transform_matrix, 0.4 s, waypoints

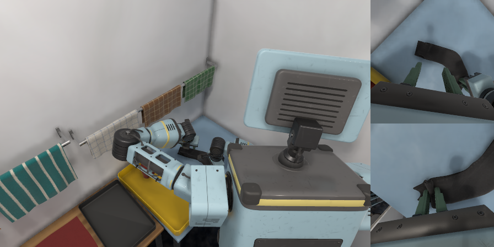R 399 143 16, 0 -1 -100, 93 36 -1, 14. L 474 286 137, 36 -8 -93, -22 -97 0, 51. Base. Camera -340 327 1099, 72 -2 -70, 0 -100 2
right matrix: -0.361 0.933 -0.005 0.399 0.933 0.361 -0.012 0.143 -0.010 -0.009 -1.000 0.016; gripper: 0.014
left matrix: 0.905 -0.224 0.362 0.474 -0.209 -0.975 -0.081 0.286 0.371 -0.002 -0.928 0.137; gripper: 0.051
base: 0.000 0.000 0.000

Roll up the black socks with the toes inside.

right matrix: -0.359 0.933 0.001 0.399 0.933 0.359 -0.009 0.143 -0.009 -0.003 -1.000 0.014; gripper: 0.008
left matrix: 0.905 -0.227 0.359 0.473 -0.211 -0.974 -0.084 0.284 0.369 0.001 -0.929 0.137
